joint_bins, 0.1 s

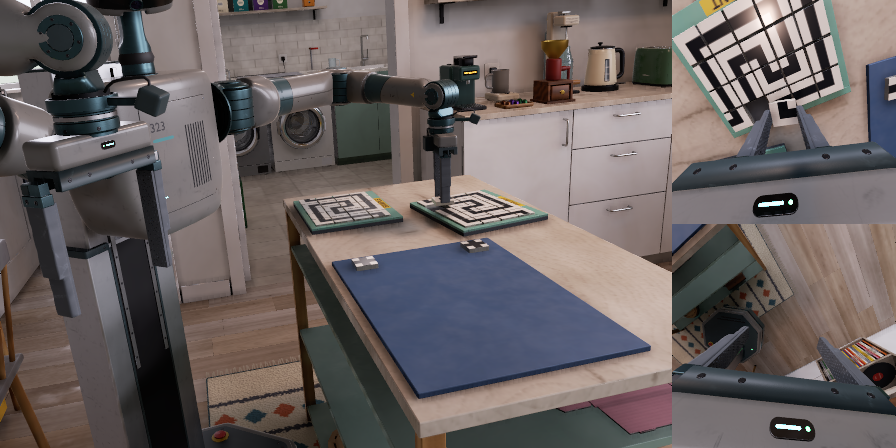R joints -7 114 17 123 -64 85 -144, 397 -450 259, 0 0 -100, 0 -100 0, 128. L joints 87 86 -91 106 -91 87 52, 447 582 70, 0 -1 -100, 53 -85 1, 47. Torso joints 653. Base. Camera 913 -889 509, -45 84 -31, 89 45 -7

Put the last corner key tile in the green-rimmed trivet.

128 128 128 128 128 128 128 255 126 130 128 126 128 126 134 74 128 128 128 128
